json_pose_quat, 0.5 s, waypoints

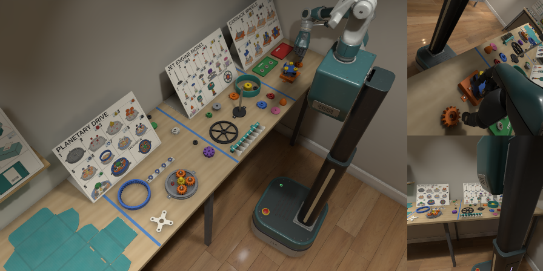R 318 -498 94, -1 1 -100, -26 96 2, 39, tips 15 10 124, 15 83 125, 6 44 74, -10 40 66, -21 39 60. Base. Camera -64 1098 1351, 34 -51 -79, -84 -55 0
{"arm": {"position": [0.318, -0.498, 0.094], "rotation": [0.003, 0.133, -0.991, -0.008], "gripper": 0.039, "thumb": [0.015, 0.010, 0.124], "index": [0.015, 0.083, 0.125], "middle": [0.006, 0.044, 0.074], "ring": [-0.010, 0.040, 0.066], "little": [-0.021, 0.039, 0.060]}, "base": [0.000, 0.000, 0.000]}

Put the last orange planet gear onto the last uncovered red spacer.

{"arm": {"position": [0.328, -0.529, 0.046], "rotation": [0.003, 0.133, -0.991, -0.004], "index": [0.015, 0.084, 0.125]}, "base": [0.000, 0.001, 0.000]}
